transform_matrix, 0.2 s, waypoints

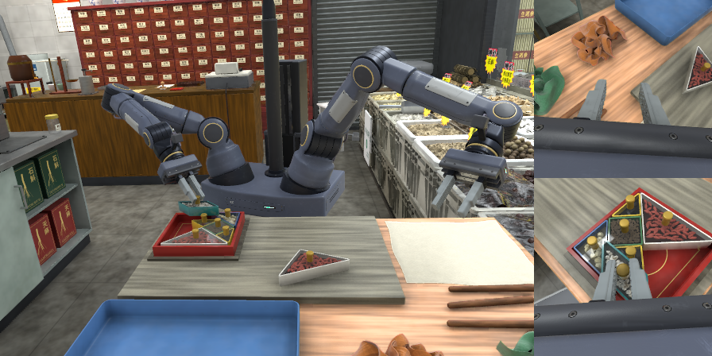R 414 -47 115, 28 69 -66, 92 -38 0, 15. L 485 589 199, 73 -35 -59, -44 -90 0, 40. Camera 1281 583 538, -85 -40 -34, -41 91 -5
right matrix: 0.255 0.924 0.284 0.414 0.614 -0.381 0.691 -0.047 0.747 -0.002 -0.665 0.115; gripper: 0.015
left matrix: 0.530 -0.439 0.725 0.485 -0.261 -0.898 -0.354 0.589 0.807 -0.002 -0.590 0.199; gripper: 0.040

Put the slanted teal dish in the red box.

right matrix: 0.261 0.921 0.289 0.415 0.612 -0.390 0.688 -0.046 0.747 -0.003 -0.665 0.110; gripper: 0.000
left matrix: 0.530 -0.440 0.725 0.485 -0.261 -0.898 -0.354 0.589 0.807 -0.001 -0.591 0.200
